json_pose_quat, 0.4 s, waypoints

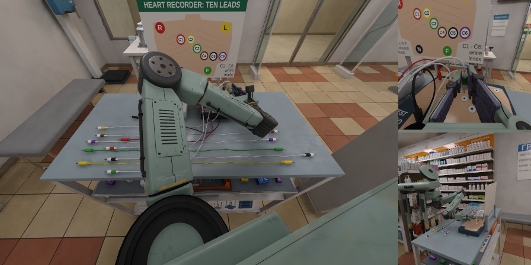R 691 -367 999, 100 -8 -4, -8 -100 2, 11. Base. Camera 228 -27 1343, 60 -23 -76, -36 -93 0
{"arm": {"position": [0.691, -0.367, 0.999], "rotation": [0.035, 0.720, -0.023, 0.692], "gripper": 0.011}, "base": [0.000, 0.000, 0.000]}

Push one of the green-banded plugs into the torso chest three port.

{"arm": {"position": [0.703, -0.369, 0.980], "rotation": [0.037, 0.720, -0.024, 0.693], "gripper": 0.000}}
